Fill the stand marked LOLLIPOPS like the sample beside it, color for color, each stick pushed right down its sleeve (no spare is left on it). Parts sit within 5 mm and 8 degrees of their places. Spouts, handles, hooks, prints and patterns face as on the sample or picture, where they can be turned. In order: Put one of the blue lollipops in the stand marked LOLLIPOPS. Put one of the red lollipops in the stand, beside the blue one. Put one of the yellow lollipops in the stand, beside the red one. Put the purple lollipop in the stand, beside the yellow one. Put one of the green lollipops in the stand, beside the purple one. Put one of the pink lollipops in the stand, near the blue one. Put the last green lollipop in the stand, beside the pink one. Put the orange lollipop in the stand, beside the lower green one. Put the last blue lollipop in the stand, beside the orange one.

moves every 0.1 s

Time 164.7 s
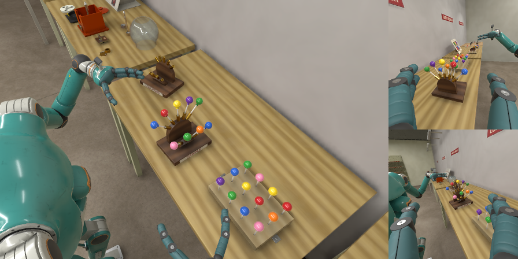C548 R500643309477507597597504522126t500425646i512574647m488574647e460687235 L439649435584507446446517418126t500575645i512426647m488426647e347703449

hold
R499495500 L500495500
R499486499500500499500e500487499 L499486499501500499500e500488501
R498477499501500498500e498477500 L498477499e498479498
R499475499e495473500 L498475500500500499500e496474496
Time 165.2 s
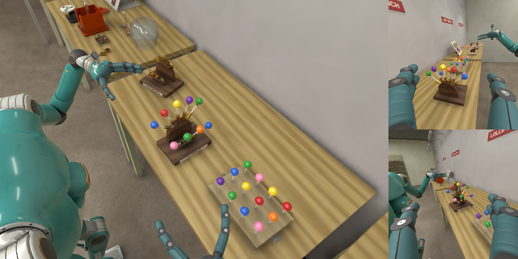C548 R499635309477506597597501522126t500425646i512574647m488574647e460682235 L439641435584506446446519418126t500575645i512426647m488426647e347698449

R501483500e494477501 L500483501e494477494
R502493501499500502500e495485501 L502493501499500501500e493484495
R502502501 L502501501499500502500e495492498
L502505501
hold
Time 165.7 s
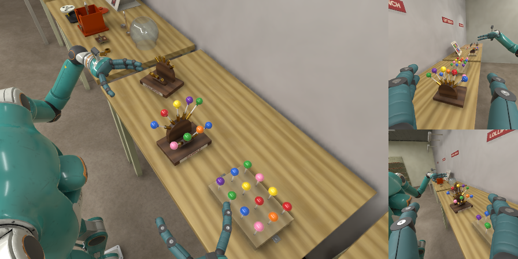C548 R500633309477506597597504523126t500425646i512574647m488574647e458676235 L440639435584507446445516418126t500575645i512426647m488426647e344691447

hold
hold
hold
B500502500
B499505500
B498509500
